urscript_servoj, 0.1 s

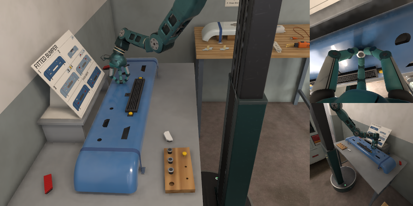R joints 44 32 57 40 -86 95, 472 -283 132, -1 0 -100, -77 -64 0, 18, tips 0 -18 152, 14 8 152, -16 9 152. Torso joints 837. Base. Camera 168 988 845, 8 -82 -56, -100 -6 -6
servoj([0.7698, 0.5624, 0.9989, 0.6929, -1.5043, 1.6497])
rq_move(223)
set_thumb([0.000, -0.018, 0.152])
set_index([0.014, 0.008, 0.152])
set_middle([-0.016, 0.009, 0.152])
set_torso([0.837])
set_base([0.000, 0.000, 0.0000])

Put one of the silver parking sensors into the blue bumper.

servoj([0.7701, 0.5627, 0.9905, 0.6937, -1.4976, 1.6439])
rq_move(249)
set_thumb([0.000, -0.008, 0.147])
set_index([0.002, 0.001, 0.146])
set_middle([-0.004, -0.001, 0.145])
set_base([0.000, 0.000, 0.0001])
